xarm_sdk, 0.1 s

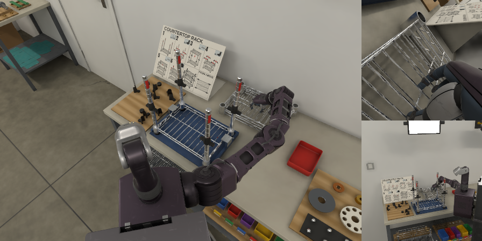R 518 -547 41, 13 -15 -98, 77 63 0, 18, tips 12 22 106, 18 71 106, 5 34 54, -11 70 103, -17 32 46. Base. Camera -219 -77 934, 64 -6 -76, -17 -98 -6
arm.set_servo_cartesian([518.0, -547.4, 41.0, 179.8, 11.6, 129.4])
arm.set_gripper_position(189)
arm.move_thumb(12.1, 21.7, 106.2)
arm.move_index(17.9, 70.8, 106.1)
arm.move_middle(4.8, 33.8, 53.6)
arm.move_ring(-11.1, 69.9, 102.7)
arm.move_little(-17.3, 31.5, 45.7)
base.move(0.0, 0.0, 0.0)

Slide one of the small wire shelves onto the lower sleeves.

arm.set_servo_cartesian([519.7, -543.9, 79.8, 179.7, 11.9, 129.7])
arm.set_gripper_position(27)
arm.move_thumb(12.9, 50.8, 97.6)
arm.move_index(17.7, 55.3, 105.5)
arm.move_middle(5.0, 33.6, 54.0)
arm.move_ring(-11.2, 63.2, 102.5)
arm.move_little(-17.1, 31.5, 45.3)
